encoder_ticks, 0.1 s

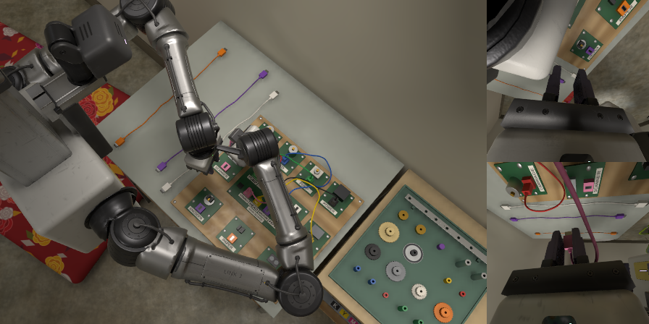R joints 67 60 -54 134 96 -82 -27, 384 -186 170, 8 45 -89, -98 -12 -15, 17. L joints 109 -10 -88 105 103 -81 52, 284 -182 204, 4 -8 -100, -89 -45 0, 25. Torso joints 225. Base. Camera 106 -503 1185, 24 25 -94, 75 -66 1
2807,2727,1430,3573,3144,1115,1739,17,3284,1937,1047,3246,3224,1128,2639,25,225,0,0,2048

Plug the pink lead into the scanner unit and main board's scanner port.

2747,2747,1403,3633,3070,1156,1770,0,3282,1944,1037,3260,3279,1094,2695,25,225,0,0,2048
